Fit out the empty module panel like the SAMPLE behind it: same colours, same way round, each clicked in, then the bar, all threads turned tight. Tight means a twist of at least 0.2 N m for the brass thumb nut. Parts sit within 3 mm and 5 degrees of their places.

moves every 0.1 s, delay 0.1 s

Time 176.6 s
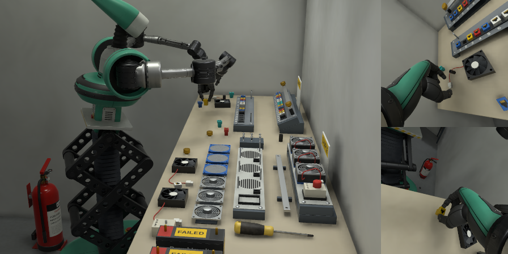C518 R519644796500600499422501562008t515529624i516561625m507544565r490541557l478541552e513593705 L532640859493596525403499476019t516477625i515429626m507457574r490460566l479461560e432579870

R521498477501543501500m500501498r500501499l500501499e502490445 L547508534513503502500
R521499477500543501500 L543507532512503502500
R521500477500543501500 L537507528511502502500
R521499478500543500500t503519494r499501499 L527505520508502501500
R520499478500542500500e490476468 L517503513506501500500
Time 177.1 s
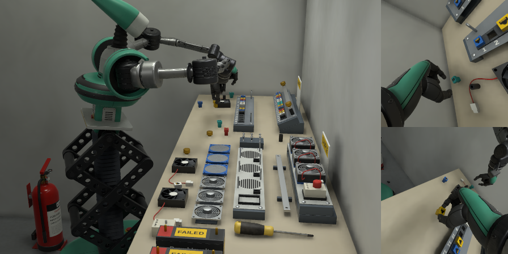C518 R531644783500600499488501599009t515529624i516561625m507545563r490542556l478542551e511586680 L553644875490589544402499479019t516477625i515429626m507457574r490460566l479461560e451582860

R520499478501542500500e489472475 L508501507
R520499478501543501500e490475483
R520499478500543501500
R521499478499543501500
R522500478499543500500 L500500500
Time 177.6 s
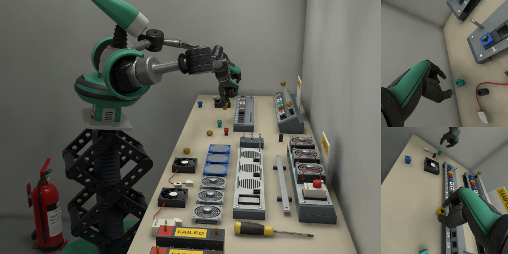C518 R541644771499600500561500580009t516529624i516561625m507545563r490543556l478542551e506575671 L555644876490588546402500480019t516477625i515429626m507457574r490460566l479461560e453582858

R522500477500543500500
R522500477500544500500e500492507
R522500478499543500500e502492513
R521500480499540500500e503493516
R518499482499536500500
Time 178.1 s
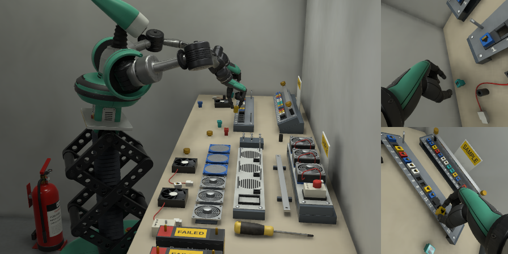C518 R552644760500600501599500516009t516529624i516561625m507545563r490543556l478542551e506572675 L555644876490588546402500480019t516477625i515429626m507457574r490460566l479461560e453583858

R513499486499527500500
R508500491499518501500
R504500495499509501500
hold
hold
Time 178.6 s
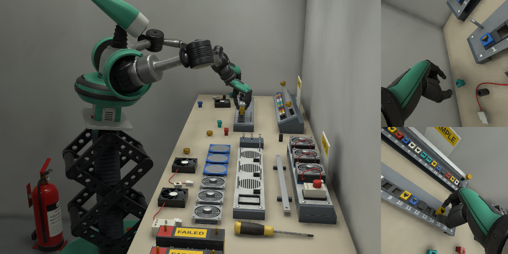C518 R556644755500600500599500488009t516529624i516561625m507545563r490543556l478542551e507571679 L555644876490588546402500480019t516477625i515429626m507457574r490460566l479461560e453583858

hold
R499503501499501500500
R499505501498502500500
R499507501498502501500
R500507501
R500508500499501501500
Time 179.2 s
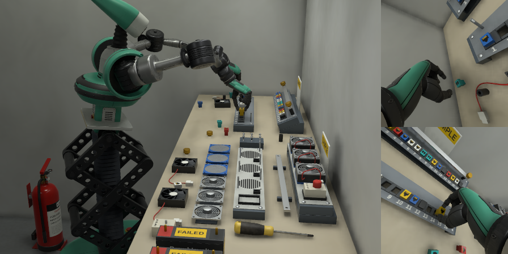C518 R556646756499600498599501485009t516529624i516561625m507545563r490543556l478542551e508572681 L555644877490588546402500480019t516477625i515429626m507457574r490460566l479461560e453583858

R499507500
R499506500
R500506500
hold
hold
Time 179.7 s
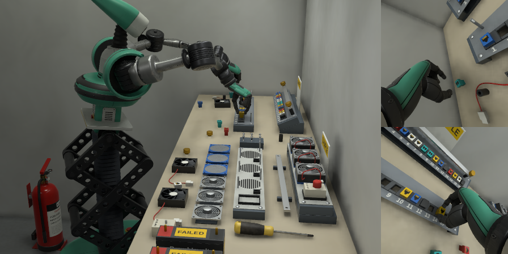C518 R556649756498600497599501485009t516529624i516561625m507545563r490543556l478542551e509574682 L555644876490588546402500480019t516477625i515429626m507457574r490460566l479461560e453583858

R499501499
hold
Rt504524492i503478492
R499504500t505534485i506468484
R499507500t505536484i506466483
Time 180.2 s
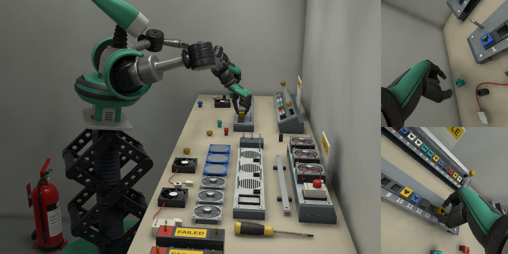C518 R556649756499600497599501485009t517530624i516561625m507545563r490543556l478542551e509574682 L555644876490588546402500480019t516477625i515429626m507457574r490460566l479461560e453583858

R499511500500500500500t504536483i506465482
R499515500i507465482
R499520499e502505504
R499524499
R499522499t504535484i507464481
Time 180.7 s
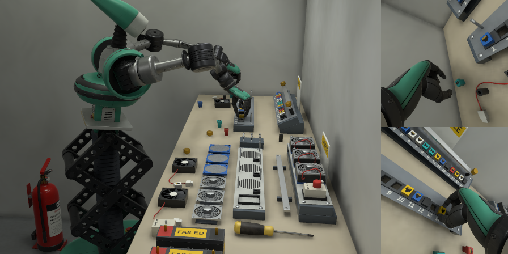C518 R556652756500600498599500485008t516530624i516561625m507545563r490543556l478542551e509575683 L555643876491588546402500480019t516477625i515429626m507457574r490460566l479461560e453582858

hold
hold
hold
hold
hold
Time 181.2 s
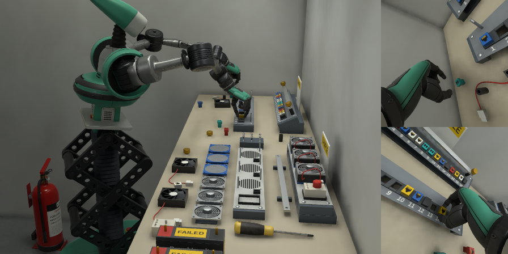C518 R556653756501600498599499485008t515530623i516561625m507545563r490543556l478542551e509575683 L554643876491588546402500480019t516477625i515429626m507457574r490460566l479461560e453582858

R500511499t502519494i504481493
R500501499t500499500i500499500
R500496499i499501500
R499491500500499501500t499499500
R496485499500495500500t499499500i499502500
R494481498500490499500t500499500i500502500
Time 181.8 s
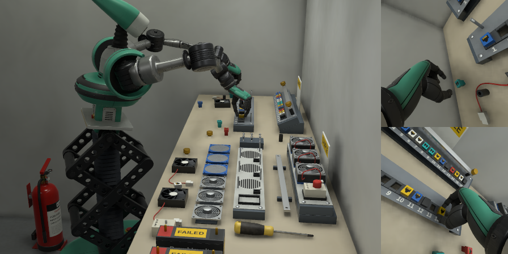C518 R556650756498600497599501486012t515527624i515563625m507545563r490543556l478542551e509574681 L555644877490588546402500480019t516477625i515429626m507457574r490460566l479461560e453582858

R490485497500481500500t500495500i500507500m500499504r500500503l501498502e492492478
R487490496501473500500r500499504l500499503e489494470
R484495494501466500500i500505500m500499508r500498507l501498506
R481498493501462500500m500499507l500499504
R480499494501459500500m499500506r500501503
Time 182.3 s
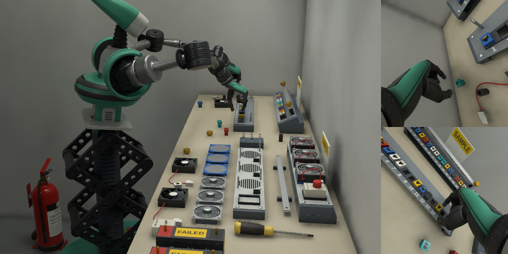C518 R549645754500600497595501530019t515523624i515570625m507543569r490541562l478540555e503573665 L555644877490588546402500480019t516477625i515429626m507457574r490460566l479461560e453583858

R480499494501459500500t500500501m500500502r500500502l500500502e485508469
R480499494501459500500m500501502r500500502
R480499494501459500500r500499503
R481500493501459501500r500500501l501500501
R482500493500460501500r500499501
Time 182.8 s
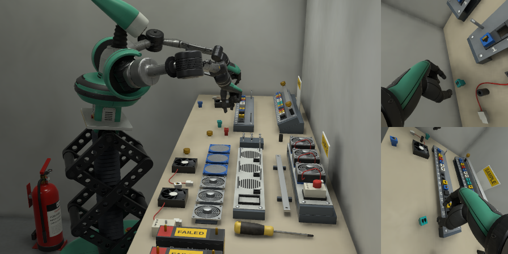C518 R540644751501600499556500583020t515523625i515571625m507544574r490541565l478540558e497577653 L555644876490588546402500480019t516477625i515429626m507457574r490460566l479461560e453583858

R483500494500462501500
R484500495500467501500l500499501
R488500497500475501500e503505502
R492500498500483501500
R496500499
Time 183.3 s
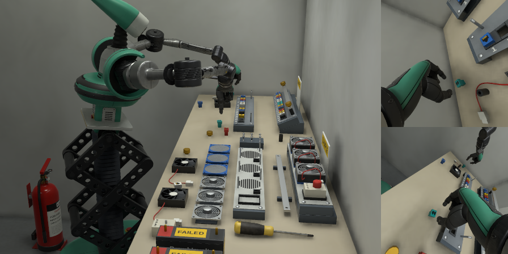C518 R531644748500600500495500600020t515523625i515571625m507544574r490540566l478539559e497583651 L555644876490588546402500480019t516477625i515429626m507457574r490460566l479461560e453583858

R498500499500497500500
hold
hold
R500505500 L500504501
R500511501 L500510502e503500498
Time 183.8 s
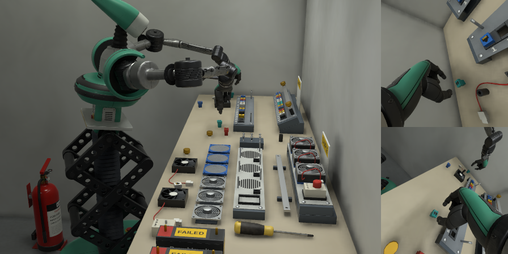C518 R530644748500600500490500599020t515523625i515571625m507544574r490540566l478539560e497584651 L555644876490588546402500480019t516477625i515429626m507457574r490460566l479461560e453583858

R500517501 L501517503e503505498
R501520501 L501520503e504507498
R501521500500499500500 L500522503500499500500
R500519500 L500519501
R499514500 L500514500
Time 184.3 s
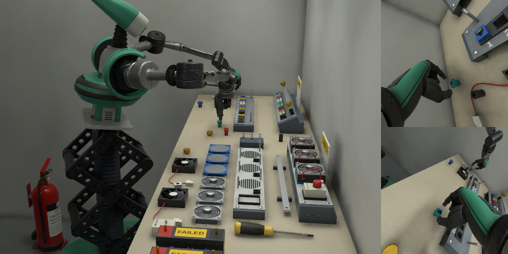C518 R531654748500600500489500599020t515523625i515571625m507544574r490540566l478539560e498587653 L555653878490588546402500479019t516477625i515429626m507457574r490460566l479461560e455586857

R500508500 L500507500
R500503500 L500503500
hold
hold
hold
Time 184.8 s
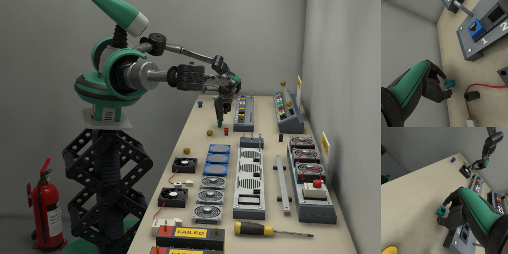C518 R531657748500600500489500599020t515523625i515571625m507544574r490540566l478539560e498587653 L556656878490588546402500479019t516477625i515429626m507457574r490460566l479461560e455587857

Rt500506500i500495500 Lt499495500i500507500
hold
Rt500506500i500495500 Lt500495500i501507500
Rt500506500i500495500 Lt500495500i501507500
Ri500495500 Lt500495500i501507500
Rt500501499i500499499 Lt500497499i500505498
